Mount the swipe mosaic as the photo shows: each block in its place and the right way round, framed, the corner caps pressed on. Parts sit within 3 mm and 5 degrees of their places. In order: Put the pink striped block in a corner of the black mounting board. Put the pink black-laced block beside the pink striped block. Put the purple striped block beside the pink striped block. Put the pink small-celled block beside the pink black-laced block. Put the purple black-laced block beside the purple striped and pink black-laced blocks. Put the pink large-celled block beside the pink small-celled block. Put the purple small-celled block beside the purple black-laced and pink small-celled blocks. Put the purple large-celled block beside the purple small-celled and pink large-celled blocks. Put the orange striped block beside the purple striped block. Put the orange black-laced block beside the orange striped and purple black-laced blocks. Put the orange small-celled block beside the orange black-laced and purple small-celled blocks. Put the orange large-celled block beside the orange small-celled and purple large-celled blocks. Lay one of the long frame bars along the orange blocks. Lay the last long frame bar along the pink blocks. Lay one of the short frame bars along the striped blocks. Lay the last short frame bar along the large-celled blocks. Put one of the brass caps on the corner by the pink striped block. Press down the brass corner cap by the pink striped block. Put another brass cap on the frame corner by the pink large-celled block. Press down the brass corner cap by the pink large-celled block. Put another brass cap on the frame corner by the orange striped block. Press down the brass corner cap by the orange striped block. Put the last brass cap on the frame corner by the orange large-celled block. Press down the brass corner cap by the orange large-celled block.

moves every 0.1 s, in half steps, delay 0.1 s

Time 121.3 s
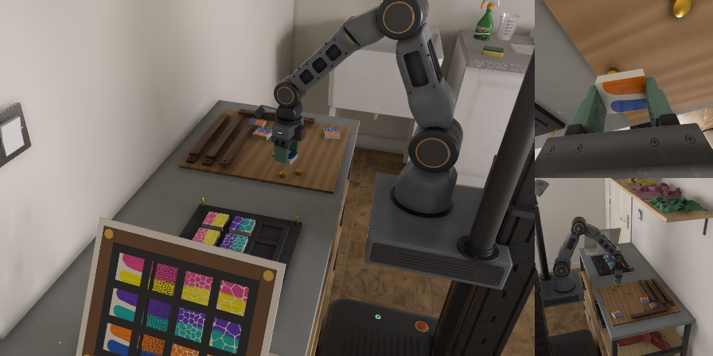C533 R519666538499600501546500589051e576559514

R477498396500494500500
R477498394500494500500
R477500394498494500500
R477500394498494500500
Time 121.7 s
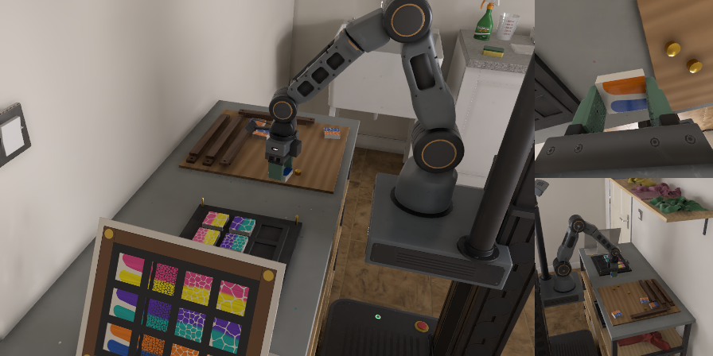C533 R514666515500600501541499591051e575558506

R477502396498492500500
R477502396498492502500
R475502394498494502500
R475502394500494500500
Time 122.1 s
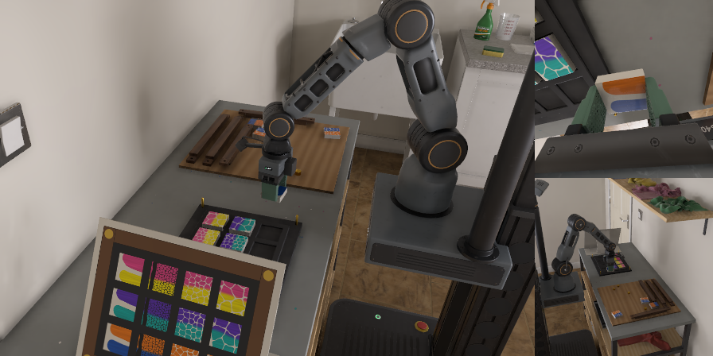C533 R510666492499600500537500593051e573559498

R477504394500494500500
R475504394498492500500
R477504396498492500500
R477506396498494500500
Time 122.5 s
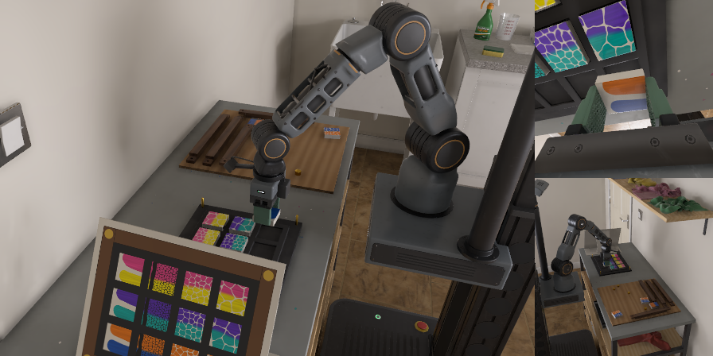C533 R505667469499600500532500595051e568562489

R477508394500494500500
R475508394500494500500
R477510396498494500500
R477512398498494502500
